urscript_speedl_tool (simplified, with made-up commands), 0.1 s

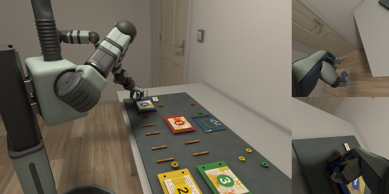R -58 438 972, 0 100 1, 84 0 55, 12, tips 14 22 90, 15 54 91, 5 38 52, -9 36 47. L -212 334 1263, 0 100 0, -69 0 -72, 17, tips 14 -19 90, 14 -60 91, 6 -36 63, -8 -34 56. Base. Camera 469, -1 39 92, 100 2 0

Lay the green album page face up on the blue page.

right: speedl(in_tool([0.000, -0.001, -0.011, 0.00, 0.00, 0.00]), a=5)
right: rq_move(203)
right: set_thumb([0.000, 0.000, 0.000])
right: set_index([0.000, 0.000, 0.000])
right: set_middle([0.000, -0.001, 0.023])
right: set_ring([0.000, -0.001, 0.012])
left: speedl(in_tool([0.000, 0.000, 0.000, 0.00, 0.00, 0.00]), a=5)
left: rq_move(199)
left: set_thumb([0.000, 0.000, 0.000])
left: set_index([0.000, 0.000, 0.000])
left: set_middle([0.000, 0.000, 0.000])
left: set_ring([0.000, 0.000, 0.000])
set_base([0.000, 0.000, 0.00])
